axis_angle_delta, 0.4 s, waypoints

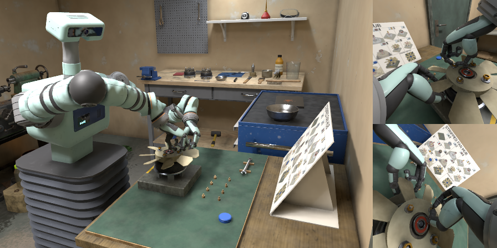R 466 1 138, 0 -1 -100, 99 14 0, 1, tips 15 30 90, 16 50 93, 6 38 53. L 463 75 120, -26 -59 -76, -92 40 0, 20, tips 13 -17 105, 12 -62 106, 5 -36 62. Base. Camera 885 -912 583, -37 87 -32, 93 37 -4

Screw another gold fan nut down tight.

right position: 0.1 -0.1 -0.1; rotation: 0.00 0.01 1.00 47.5; gripper: 0.6; thumb: 0.0 -0.3 0.0; index: 0.0 0.3 0.0; middle: 0.0 0.0 0.1
left position: 0.0 -0.1 0.0; rotation: 0.80 0.50 -0.32 0.1; gripper: 1.7; thumb: 0.0 -0.1 0.0; index: 0.0 0.2 0.0; middle: 0.0 0.0 -0.1
base: 0.0 0.0 0.0
